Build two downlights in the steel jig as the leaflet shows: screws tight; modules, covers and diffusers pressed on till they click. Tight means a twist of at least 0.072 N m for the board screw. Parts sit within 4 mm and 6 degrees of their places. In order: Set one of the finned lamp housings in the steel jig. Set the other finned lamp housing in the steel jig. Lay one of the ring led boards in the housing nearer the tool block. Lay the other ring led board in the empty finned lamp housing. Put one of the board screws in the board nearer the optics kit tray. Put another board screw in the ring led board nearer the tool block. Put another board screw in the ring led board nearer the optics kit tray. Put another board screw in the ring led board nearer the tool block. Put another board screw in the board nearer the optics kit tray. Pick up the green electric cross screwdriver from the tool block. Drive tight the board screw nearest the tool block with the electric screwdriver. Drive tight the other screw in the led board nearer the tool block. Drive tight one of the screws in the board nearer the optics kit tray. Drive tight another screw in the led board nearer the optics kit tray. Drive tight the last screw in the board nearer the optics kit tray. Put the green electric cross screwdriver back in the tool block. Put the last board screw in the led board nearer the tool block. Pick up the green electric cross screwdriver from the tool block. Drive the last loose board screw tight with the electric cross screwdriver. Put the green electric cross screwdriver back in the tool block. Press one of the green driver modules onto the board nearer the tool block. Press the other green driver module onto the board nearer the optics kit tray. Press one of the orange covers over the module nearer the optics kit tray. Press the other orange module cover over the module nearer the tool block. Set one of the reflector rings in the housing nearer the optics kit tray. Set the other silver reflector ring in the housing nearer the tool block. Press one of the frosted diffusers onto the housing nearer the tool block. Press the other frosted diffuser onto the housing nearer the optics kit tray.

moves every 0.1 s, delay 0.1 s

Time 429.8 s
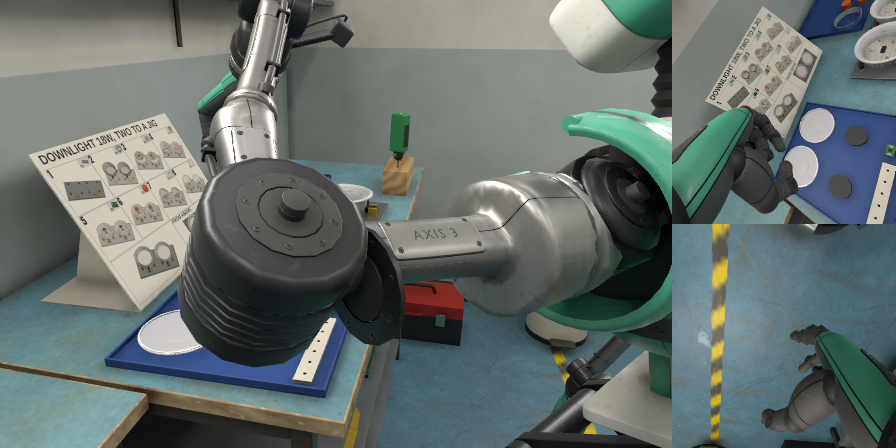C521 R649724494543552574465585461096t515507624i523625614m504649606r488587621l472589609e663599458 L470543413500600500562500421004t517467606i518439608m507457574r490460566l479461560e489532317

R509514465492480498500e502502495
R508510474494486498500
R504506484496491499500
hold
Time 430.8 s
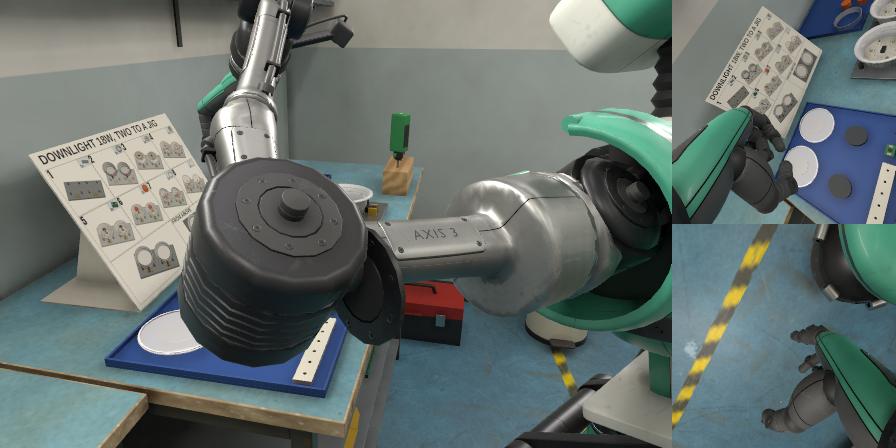C521 R652730480523559578482581444096t515507624i523625614m504649606r488587621l472589609e664600455 L470543413500600500562500421004t517467606i518439608m507457574r490460566l479461560e489532317

B505478523
B507468533
B510458542
B512450551
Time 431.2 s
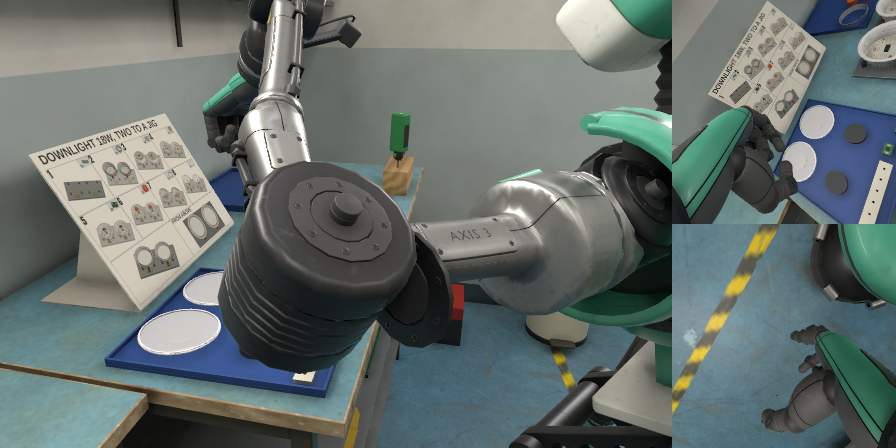C521 R651730489518559579485581443096t515507624i523625614m504649606r488587621l472589609e664600465 L473543411500600500566500425004t517467606i518439608m507457574r490460566l479461560e498532317

B514444558
B515439563
B517435568
B518433571
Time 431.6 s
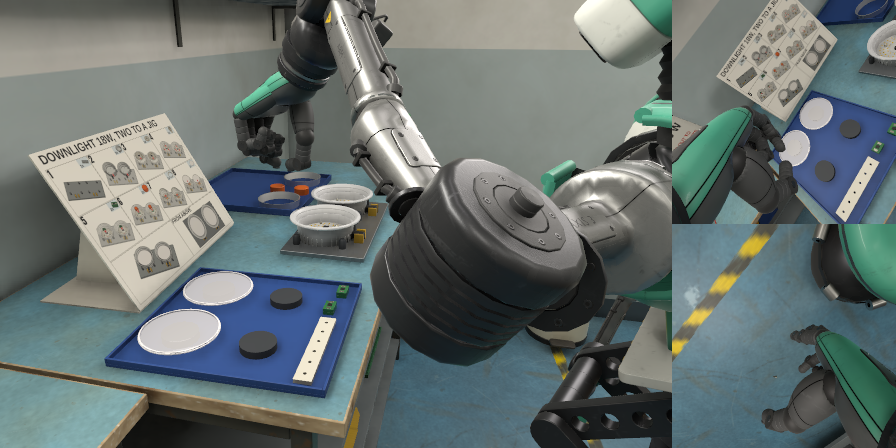C521 R646730514505559581494581441096t515507624i523625614m504649606r488587621l472589609e662600492 L483543408500600500578500437004t517467606i518439608m507457574r490460566l479461560e522532319

B518432571
B518432570
B517435567
B515439563
